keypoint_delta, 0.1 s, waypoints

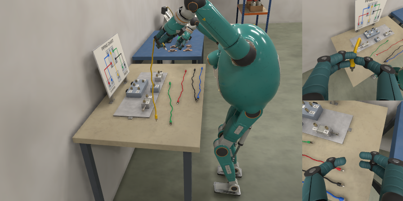R 164 581 1899, -57 82 -7, -13 -1 99, 28, tips 0 -23 130, 12 22 131, -12 22 131. L 17 279 999, -51 71 49, 69 0 73, 0, tips 0 11 130, 12 0 131, -12 -11 131. Base. Camera 1604, -4 48 88, 100 8 0

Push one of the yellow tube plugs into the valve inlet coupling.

R503500502500500494499500503t500499500i500500500m500501500 L503498501501500500500500500t500478483i500517487m500520488 B509505500
